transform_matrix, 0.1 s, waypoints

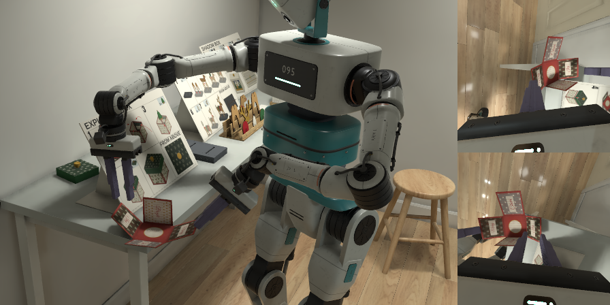R 576 -169 107, -6 8 -100, 54 -84 -10, 34. L 433 -10 46, 45 -46 -77, 53 -55 64, 0. Base. Camera 1179 1036 802, -58 -72 -39, -79 62 3
right matrix: 0.839 0.540 -0.059 0.576 0.543 -0.836 0.080 -0.169 -0.006 -0.099 -0.995 0.107; gripper: 0.034
left matrix: 0.718 0.534 0.447 0.433 0.696 -0.553 -0.458 -0.010 0.002 0.640 -0.768 0.046; gripper: 0.000
base: 0.000 0.000 0.000

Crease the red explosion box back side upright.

right matrix: 0.939 0.342 -0.033 0.565 0.344 -0.936 0.071 -0.171 -0.007 -0.078 -0.997 0.109
left matrix: 0.718 0.534 0.447 0.434 0.696 -0.553 -0.458 -0.010 0.003 0.640 -0.768 0.047
base: 0.000 0.000 -0.001
